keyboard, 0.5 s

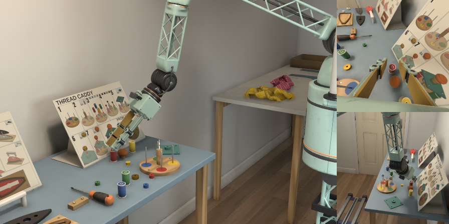R -231 631 1636, -62 71 -33, -48 0 88, 47. Base. Camera 713, 0 29 96, 100 1 0

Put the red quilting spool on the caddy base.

> f14
